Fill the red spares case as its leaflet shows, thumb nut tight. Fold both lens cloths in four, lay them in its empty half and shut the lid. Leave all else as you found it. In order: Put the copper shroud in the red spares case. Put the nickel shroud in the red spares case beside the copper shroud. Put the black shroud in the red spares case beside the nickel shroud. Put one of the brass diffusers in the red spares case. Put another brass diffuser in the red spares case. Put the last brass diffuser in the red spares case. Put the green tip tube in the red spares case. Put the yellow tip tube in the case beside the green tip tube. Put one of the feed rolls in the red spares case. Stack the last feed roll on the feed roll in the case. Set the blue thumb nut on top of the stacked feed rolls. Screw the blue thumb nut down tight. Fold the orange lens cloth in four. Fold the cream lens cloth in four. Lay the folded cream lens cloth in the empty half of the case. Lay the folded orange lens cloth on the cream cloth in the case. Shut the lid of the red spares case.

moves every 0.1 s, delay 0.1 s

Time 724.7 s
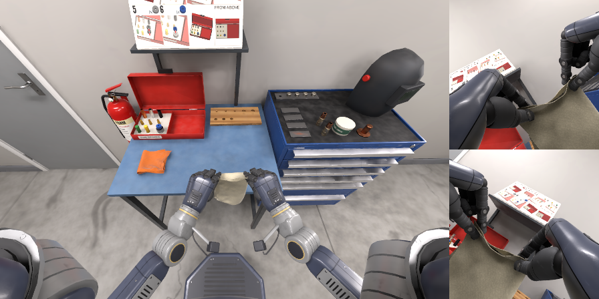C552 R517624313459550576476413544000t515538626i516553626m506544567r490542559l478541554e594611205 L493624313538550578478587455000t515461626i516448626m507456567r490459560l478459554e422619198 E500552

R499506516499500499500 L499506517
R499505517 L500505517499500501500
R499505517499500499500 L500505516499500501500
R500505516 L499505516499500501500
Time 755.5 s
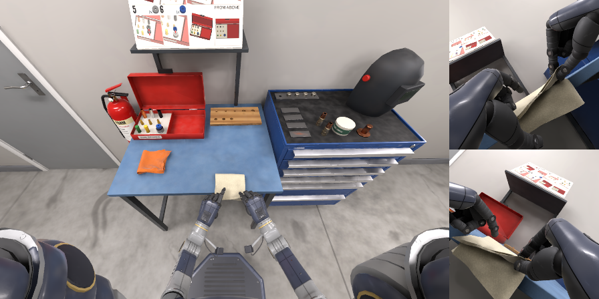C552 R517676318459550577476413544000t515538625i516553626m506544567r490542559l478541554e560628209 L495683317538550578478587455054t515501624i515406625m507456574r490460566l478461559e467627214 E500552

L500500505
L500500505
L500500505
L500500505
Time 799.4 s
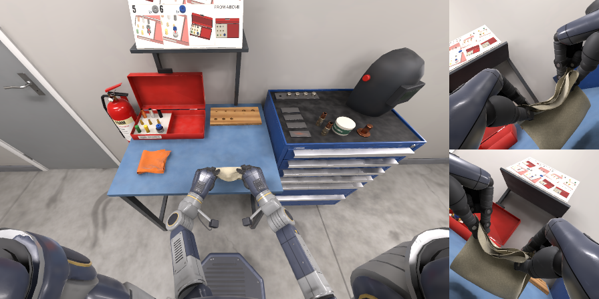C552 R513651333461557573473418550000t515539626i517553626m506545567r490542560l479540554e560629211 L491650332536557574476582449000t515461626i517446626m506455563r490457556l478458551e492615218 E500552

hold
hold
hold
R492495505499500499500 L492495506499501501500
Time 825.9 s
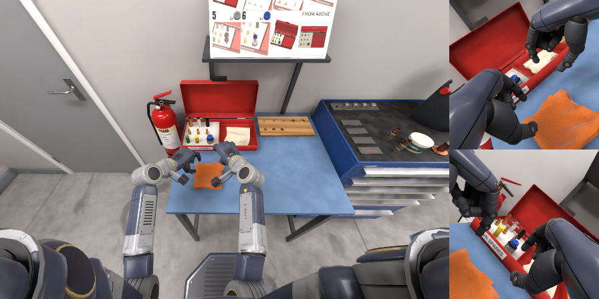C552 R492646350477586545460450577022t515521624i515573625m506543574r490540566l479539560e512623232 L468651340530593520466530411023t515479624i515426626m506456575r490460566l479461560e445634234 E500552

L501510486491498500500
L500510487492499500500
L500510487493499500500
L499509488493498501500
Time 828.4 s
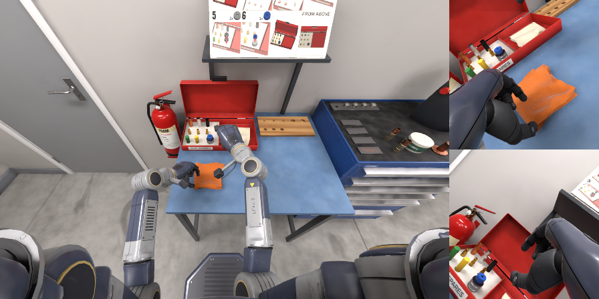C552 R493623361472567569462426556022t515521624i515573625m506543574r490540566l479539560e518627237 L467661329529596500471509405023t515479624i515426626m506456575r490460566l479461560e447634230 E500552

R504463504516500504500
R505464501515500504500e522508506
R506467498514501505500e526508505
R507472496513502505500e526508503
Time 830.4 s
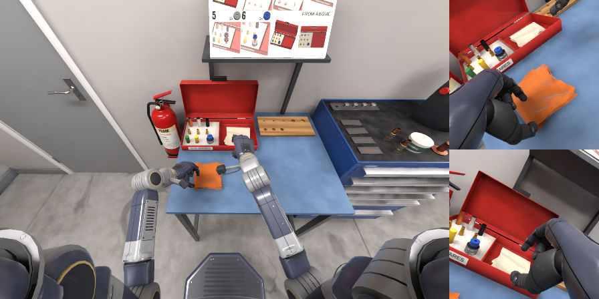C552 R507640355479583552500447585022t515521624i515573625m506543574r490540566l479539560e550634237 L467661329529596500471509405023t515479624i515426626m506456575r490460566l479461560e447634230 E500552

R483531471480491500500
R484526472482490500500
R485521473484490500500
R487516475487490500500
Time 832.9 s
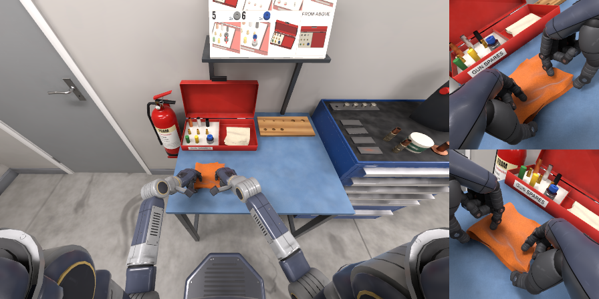C552 R491674330470595503473489596022t515521624i515573625m506543574r490540566l479539560e553634236 L468674329529596503472511405023t515479624i515426626m506456575r490460566l479461560e448634226 E500552

hold
hold
hold
R500501499 L500500499
R500503499 L500501499
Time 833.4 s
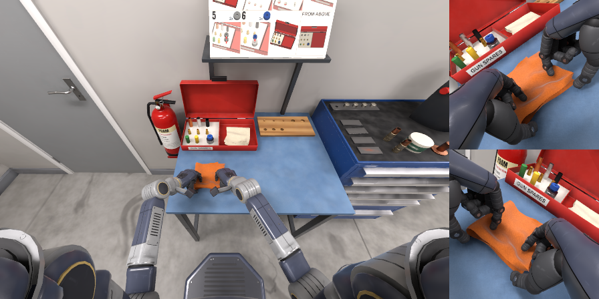C552 R491675330470595503473489596022t515521624i515573625m506543574r490540566l479539560e553634236 L468675329529596503472511405023t515479624i515426626m506456575r490460566l479461560e448634226 E500552

R500503499 L500502499
R500502499 L501502499
R501502499
hold
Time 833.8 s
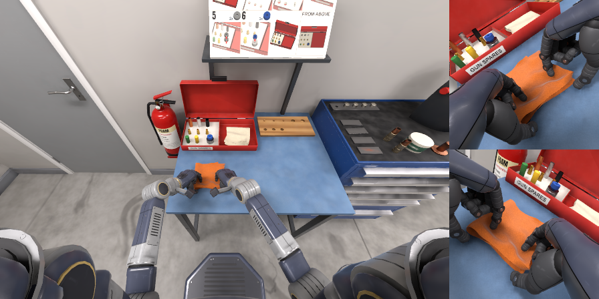C552 R491676330470595503473489596022t515521624i515573625m506543574r490540566l479539560e553634236 L468676329529596503472511405023t515479624i515426626m506456575r490460566l479461560e448634226 E500552

L500500499
hold
R500501499
hold
Rt499499500
hold
L500500499
Lt501501500
hold
hold
Lt500501500
hold
Rt499498500
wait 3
R500501499498499500500t498499501 L501501500498501500500
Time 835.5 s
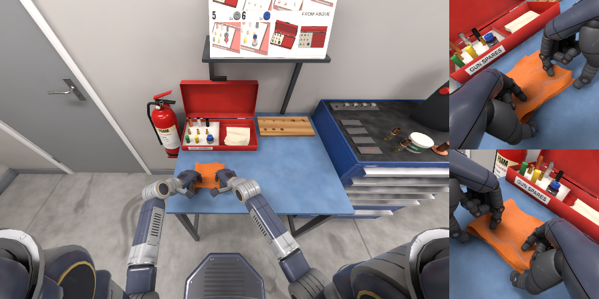C552 R491676330470595503473489596023t515520624i515573625m506543574r490540566l479539560e553634236 L468676329529596503472511405023t515479624i515426626m506456575r490460566l479461560e448634226 E500552

R500501499497499499500 L501501500497502500500
R500501500497499499500 L501501500497502501500
R500501500497499499500 L500500500498501501500
Rt499497500 Lt499502501
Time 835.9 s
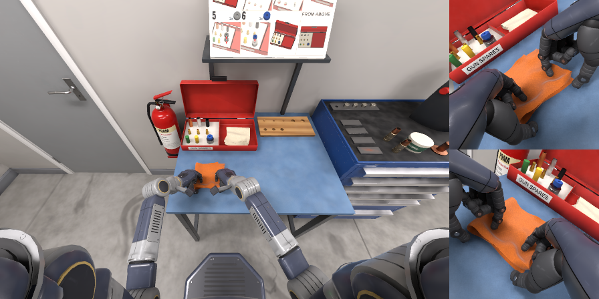C552 R491677330471596498472493596022t515521625i515573625m506543574r490540566l479539560e552634239 L468677329528596498470507405023t515480624i515426626m506456575r490460566l479461560e447634229 E500552

hold
R500501498 Lt499502500
R500501499t500503500i500499500 L501500499t499497499i500504499
Rt500508499i500495499m500500498r500500499l500500499 L501501500t500492499i500508499m500500498r500500499l500500498
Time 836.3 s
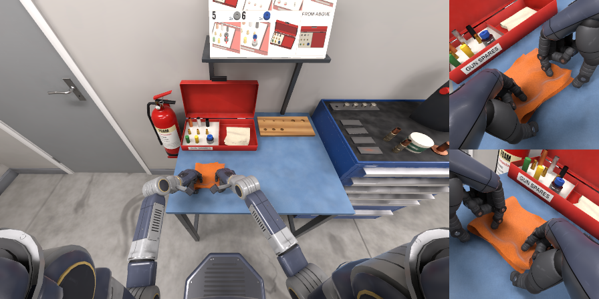C552 R491677330471596497471494596022t515521625i515573625m506543574r490540566l479539560e552634239 L468677329528596498470506405023t515480625i515427626m506456575r490460566l479461560e447634229 E500552

R500501500t501512498i501490499m500500497r500500497l500500497 Lt501487498i501512498m500500497r500500497l501500497
R499501501t501512497i501490498m500500497 L501500501m500500497
R499500502t500507498i500494499m500500497r500500497l501500497 L501499502m500500497r500500497l501499497
R500500501t500503500m500500497r500500497l501500498 Lt499505501i499494501m500500502r500500502l500500502
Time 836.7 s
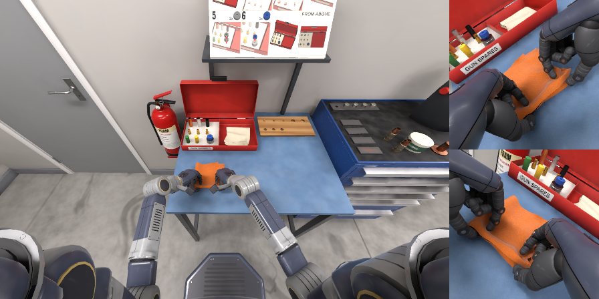C552 R491677331472596497471494596006t516532622i516563624m506543571r491540563l479539557e552634239 L469677330528596498470506405006t516468623i516438624m506456571r490460563l479461557e447634229 E500552

R500500500m500500497l500500498 L500500500t499507502i499493502m500500502r500500502
R500499500t500500501i500500501m500500497r499500497l500500498 L501500500
R500500501m500500497r499501498l500500498 L501500501t500499500i500501500m500500501r500500502
R500501501i500501501m500501498l500501499 L501501501t500493499i500507499m500500499r500500499l500500499
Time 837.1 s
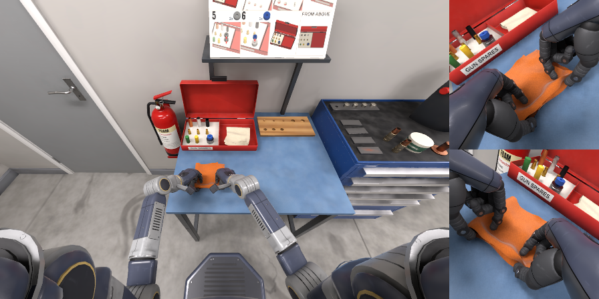C552 R490677331471596497471494596005t516533623i516562624m507543567r490540560l479540554e551634240 L469677330528596498470507405014t515473624i515432625m507456573r490460565l479461559e447634230 E500552

R500501501t500501500i499500500m500501500r500502500 Lm500500497r500500497l500500497
R499501501m500500501 L501501501t500493499i501506499l501500497
R499501501t499504499i500497499 Lt500495499i501505499m500500497r500500497
Rt500505499i501495499m500500499r500501499l500500499 L500500501t500495499m500500497r500500497l501499498
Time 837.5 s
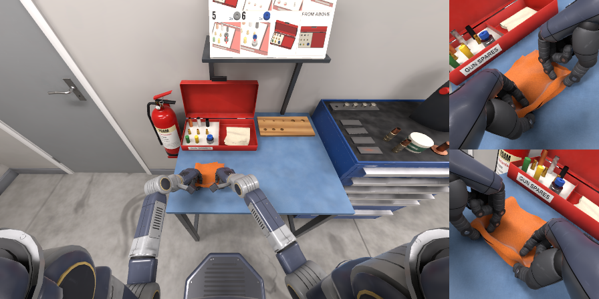C552 R490677332471596497471494596004t516534623i516562624m507544567r490542559l479541554e551634241 L469677331528596498470507405002t516466623i516440624m507456570r490460562l479461556e447634231 E500552

R500501500t500506499i501495499m500501498r500501498l500501498 L500500501i500503499m500500497l500499498
R500501500t500505499i501495499m500501498 Lm500500497r500500497l500500498
R500501500t500504499m500501498r500501498 L501499500t499501501i499499501m500500497r500499498l500499498
Rt499501500i500499500 Lm500500499l500499499
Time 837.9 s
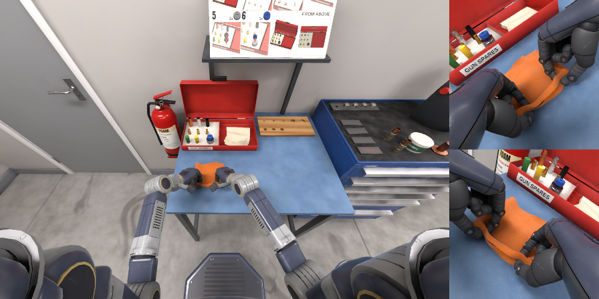C552 R490677333471596498471494596000t516538623i516558623m507545565r490543558l478541552e551634241 L469677331528596498470507405000t516463623i516442623m507456567r490460559l479460554e447634231 E500552

Rt499500500i499501500 Lm500500501r499499501l500499501
Rt499499501i499502501m500499501r500499501l500499501 Lm500500502
Rt499498501i499502501m500499503r500499502l501499502 Lm500500503r500500502l500501502
Rt499497501i499503501m500499504r500499503l501499503 Lr500500502l500501502
Rm500500504r500499504l501499503 Lt500501500i500499500m499500503r500500503
Rt499499500i500500501m500500504l500499503 Lt499500500i500501500l501500502
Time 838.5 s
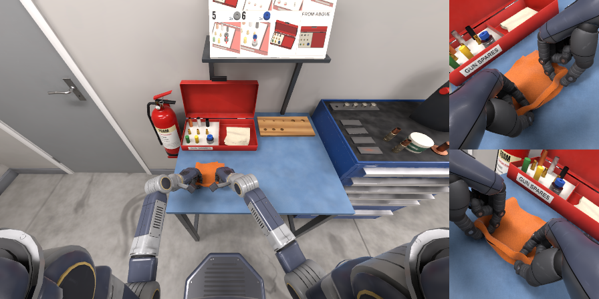C552 R490677333471596498471494596000t516538623i516559624m507544566r490542559l479540554e551634241 L469677332528596498470507405000t516464624i516441625m507456568r490459561l478460555e447634232 E500552

R500501500t500503499i501495499m500500502l500500501 L500500500t500498500i500503500m500500501r500500501l501500500
R500501501t500506498i501493498m500500498r499500498l500501498 L501500501i500503499m500500499r500500499
R500501501t500507498i501493498 L501500502t500497499i501503499m500500498r500500498l500500498
R500500501m500500497r500500497 L501500502t500497499i501503499m500500498r500499498
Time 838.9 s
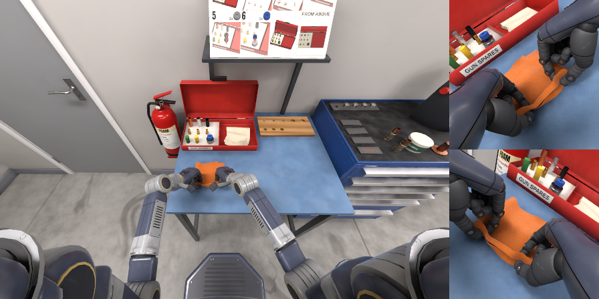C552 R490677333471596498471494596000t516539623i516557624m507544569r490541561l479540555e551634241 L469677332528596498470507405000t516463624i516442625m506456570r490459562l479460556e446634232 E500552

R500500501m500500497r500501497l500501498 L501499501t500497499i500502500m500500498r500499498l500499498
R499500501t500506499 L501499501t500499500i500501500
R500500501i501496498m500501497r500501498l500501498 L501500501
R500500500i501495498r500501498
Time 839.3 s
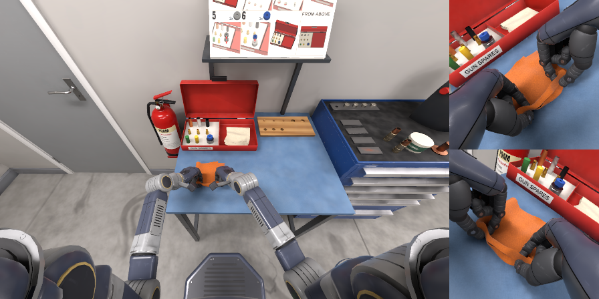C552 R490677334471596497471494596000t516539623i516555624m507544565r490542558l478541552e551634242 L470677333528596498470507405000t516461623i516444624m506456567r490458560l478459554e446634233 E500552

Rt500506498 Lt500498500
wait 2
Rt499502499i500497499 L500501499
Rt499500500i500500501m499500501r500500501l501500501 Li500501500
R500501499m499499502r500499502l501499502 L500500499t499498499
Rm500499503r500499503 Lt499497499i500503499
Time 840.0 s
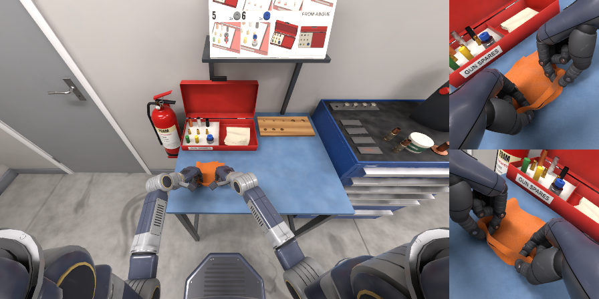C552 R490677334471596498471494596000t516540623i517556624m506545564r490543557l478542552e551634242 L470677333528596498470507405000t516461624i517444624m506456567r490458560l479459554e446634233 E500552

Rt500502499i500498499 Lt499496499m500499498r500500499
Rt500504499i500497499 Lt500498500i500501500m500500499
R500501499t500505499i500496499m500501499r500500499
Rt500506498i501495498m500501498r500501498l500501499 Li500502499
Rt500507498i501494498l500501498 Li500502499m500500501
Rt500508498i501493498m500500498r500501498 Lt499498499r500500501
Li500502500
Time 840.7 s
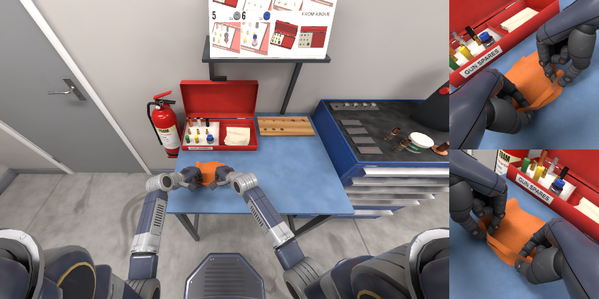C552 R490677334471596498471494596000t516540623i517555624m507545564r490543557l478542552e551634242 L470677333528596498470507405000t516460624i516445624m506456567r490458559l479459554e446634233 E500552

Lt499497499i500503500
Rt500509497i501492497 Lt499498500i500502500
R500500499501500500500 L500499499
R501498499502501500500 L500498499501499499500t500496499i501504499r500500499
R500496499503501501500 L500496499503499499500i501503499m500500499
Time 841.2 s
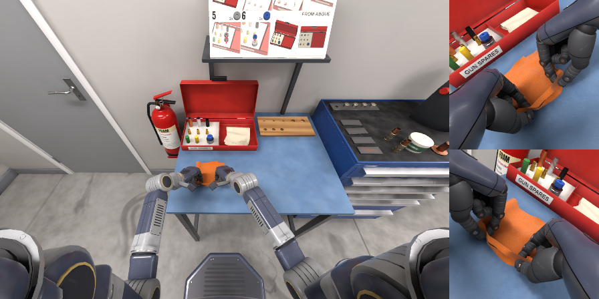C552 R490677334471596499472493596000t516541624i516555625m507545563r490543556l478542551e551634242 L470677333529596498470507405000t516460624i516445625m506456567r490458560l479459554e446634232 E500552

R500494499504501501500t500507498i501493498 L500494498503499499500
R500494498504501501500t500504499i501496499 L500494498503499499500i500503499
R500495498503501501500t500503499i501497499m500500502r500499501l500499501 L500495499503499499500m500500501
R500493499505501500500m500499503r500499502l501499502 L500494499505499499500r500500501
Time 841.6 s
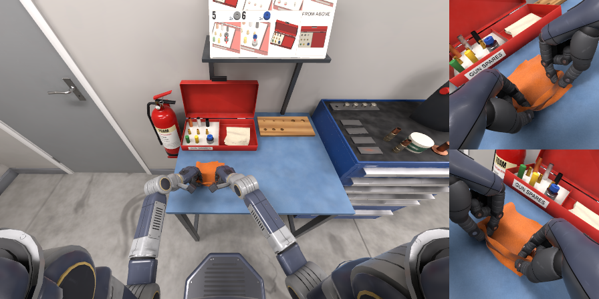C552 R490675334470595504474487596000t516540624i517555625m507545563r490543556l478542551e552634239 L470675333530595503472512405000t516460624i516445625m506456567r490458559l479459554e447634230 E500552

R500492499508501500500i500497499r500499503 L500492499508499499500
R500492498510501501500m500500502l501500502 L500491499510499499500
R500491498511501501500 L500492499511499500500
R501492499511501500500 L500492498511499500500
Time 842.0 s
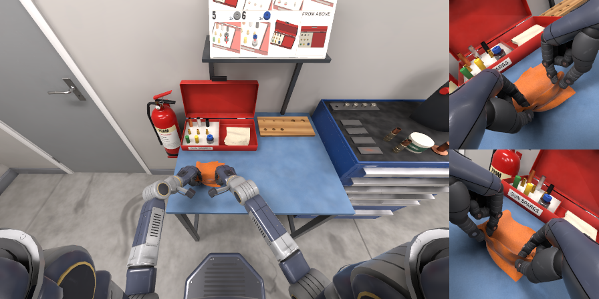C552 R490672334470594516475476594000t516540624i516556625m507544566r490542559l479541554e553634236 L470672333531594514473523406000t516460624i516445625m506456567r490458560l479459554e448633226 E500552

R501492500511501500500 L500492499511499499500
R500494499508501501500m500500501 L499494500509499499500
L500497499
R500499499501500500500
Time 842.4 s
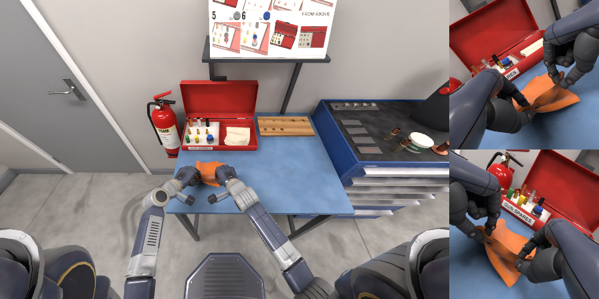C552 R490669335469591528476464590000t516540624i516556625m507544567r490542560l479541554e555634231 L469669334531591528475536410000t516460624i516445625m506456567r490458560l479459554e449632220 E500552

hold
hold
hold
L500499499
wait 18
R500499499506499499500 L501498499506501501500
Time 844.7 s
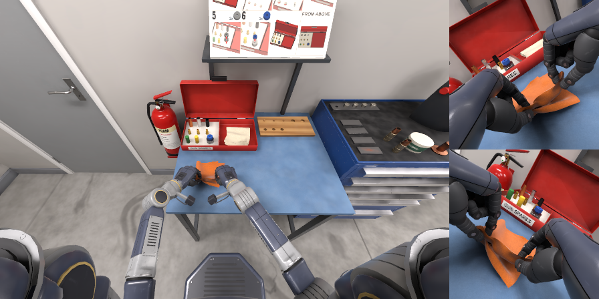C552 R490669335469591529476464590000t516540624i516556625m507544567r490542560l479541554e555634231 L469669334532591528475536410000t516460624i516445625m506456567r490458560l479459554e449632220 E500552

R500497499512498498500 L501497498512502501500
R500497498513497498500 L500497498514503501500
R501496498513497499500 L500497498513503502500
R501496499514498499500 L500497499513503502500
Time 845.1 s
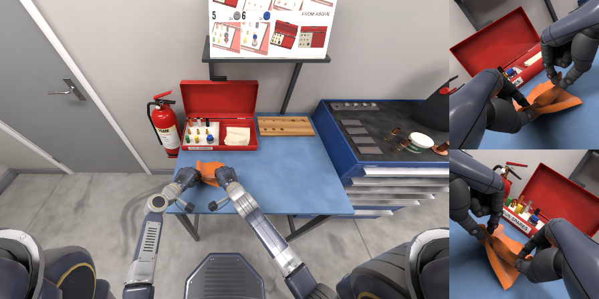C552 R490667336470585544472448581000t516541624i516556625m507544567r490542560l479541554e556633227 L470667334531585543471551419000t516460624i516445625m506456567r490458560l479459554e449631216 E500552

R501498499513498498500 L500497499513503502500
R501499499510498498500 L500498499510502501500
R500498498507498499500 L500498499507501500500
R500500497505498499500 L500498499506501501500
